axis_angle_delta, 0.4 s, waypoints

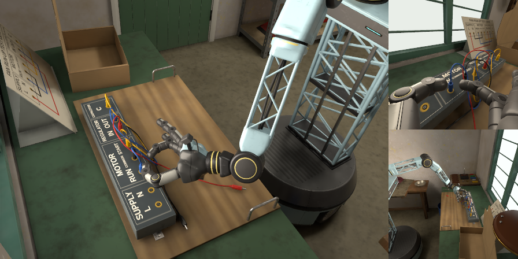R 958 107 106, 69 -67 -26, -70 -72 0, 22, tips 0 -24 158, 30 124 157, 0 22 160, -30 125 157. Camera 1213 660 847, -42 -57 -71, -84 53 7

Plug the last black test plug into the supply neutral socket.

position: -2.0 -3.1 1.6; rotation: 0.77 0.43 0.48 27.4; thumb: 0.0 0.0 0.0; index: 0.0 0.0 0.0; middle: 0.0 0.1 0.0; ring: 0.0 0.0 0.0
